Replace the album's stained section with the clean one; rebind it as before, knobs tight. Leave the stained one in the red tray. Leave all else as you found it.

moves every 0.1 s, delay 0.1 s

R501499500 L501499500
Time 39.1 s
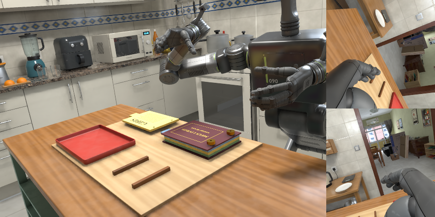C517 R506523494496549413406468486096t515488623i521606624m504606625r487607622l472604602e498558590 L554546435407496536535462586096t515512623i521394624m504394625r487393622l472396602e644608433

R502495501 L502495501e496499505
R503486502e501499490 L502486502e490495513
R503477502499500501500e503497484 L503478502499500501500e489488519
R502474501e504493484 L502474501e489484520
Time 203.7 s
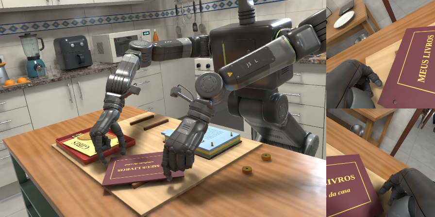C517 R449593443518597482431499428034t515513624i515581625m506544574r490540566l479539559e470529546 L496593411490599509569501572033t515487624i515420625m506457574r490460566l479461560e593517425

hold
hold
hold
Rt500503500i500497500 L500499501t500497500i500503500
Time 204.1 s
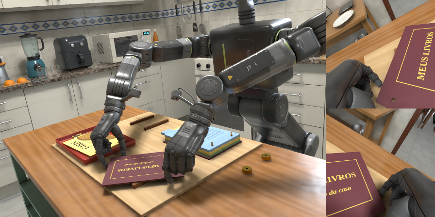C517 R449594443518597481431499428034t515513624i515581625m506544574r490540566l479539559e470530546 L496594411490599509569501572033t515487624i515420625m506457574r490460566l479461560e593517425

Rt500508500i500492500 Lt500492500i500508500
Rt500512500i500488500 Lt500488500i500512500
Rt500511500i500488500 Lt500489500i500510500
Rt500501500i500498500 Lt500498499i500503499m500500499r500500499l500499499
Rt501500499i501497499m500500498r500500498l500500498 Lt501500499m500500497r500500497l500500498
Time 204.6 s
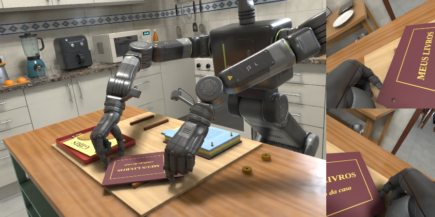C517 R449594443518597482431499428022t514521625i515573626m506544574r490540566l479539559e470530546 L496594411490599509569501572021t514478625i515428626m506457574r490460566l479461560e593517425

Rt502504499i501495499m500500497r500500497l501500497 Lt502496499i501505499l500500497
Rt501507499i500492499m500500497r500500497 Lt502493499i501506499m500500497r500500497l501500497
Ri500493499m500500497r500500497l501501498 Li500506500m500500497
Rm500500497r500501498 Lr500499498l500499499
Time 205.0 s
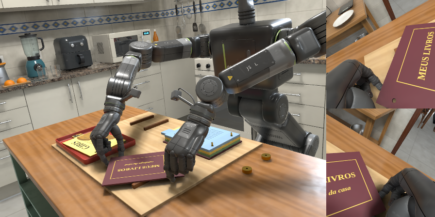C517 R449594443518597482431499428021t514521624i515572626m506544570r490540563l479539556e470530546 L496594411490599509569501572021t514479624i515429625m506457570r490460562l479461556e593518425

Rr500501498l500501499 Ll500499499
R501497501t502506499 L500497502
R502492501 L499492502
R502485500 L498485502
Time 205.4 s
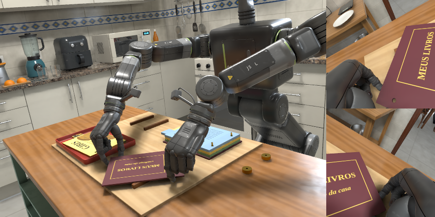C517 R449593443518597482431499428021t514522624i514572626m506544568r490541561l479540555e470529546 L496593411490599509569501572021t514479624i515430626m506457569r490459561l479460555e593517425

R502477500 L499477503
R503473500 L500473503
R503476501 L499475502
R503482501 L499482502e499491502
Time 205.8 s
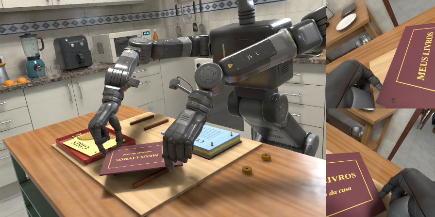C517 R449583443517597481431499428021t514522624i514572626m506544568r490541561l479540555e470524547 L496584411490599509569501572021t514479624i514430626m506457569r490459561l479460555e595513426

R502490500 L499490502
hold
hold
hold
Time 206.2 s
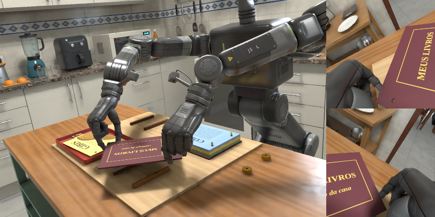C517 R449581443517597482431499428021t514522624i514572626m506544568r490541561l479540555e470523547 L496581411490599509569501572021t514479624i514430626m506457569r490459561l479460555e595512426

R511498508500503500500 L503498505500503500500
R521498518500507500500 L508497507499507501500
R531498527499512500500e495475518 L513497510499512501500
R537498532499515499500 L515498513500515500500
